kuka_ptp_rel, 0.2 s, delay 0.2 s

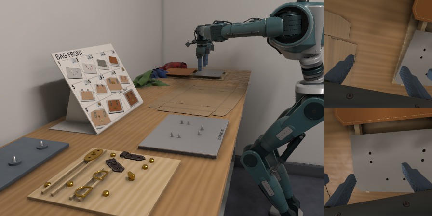R joints 85 37 -88 69 -87 86 -166, 565 -232 99, -3 12 -99, 31 -94 -12, 92. L joints 84 -2 -86 56 85 -84 64, 534 -71 98, 1 -11 -99, 10 -99 12, 92. Torso joints 366. Base. Camera -86 1634 371, 44 -85 -28, -89 -46 -1

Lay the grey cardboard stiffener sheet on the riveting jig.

R: PTP_REL {A1 0.01, A2 -0.06, A3 -0.01, A4 -0.04, A5 -0.01, A6 0.02, A7 0.02}
L: PTP_REL {A1 -0.01, A2 0.05, A3 0.01, A4 0.03, A5 0.01, A6 0.01, A7 -0.03}
SET_base({forward 3.5, left -24.9, turn_left -0.32})
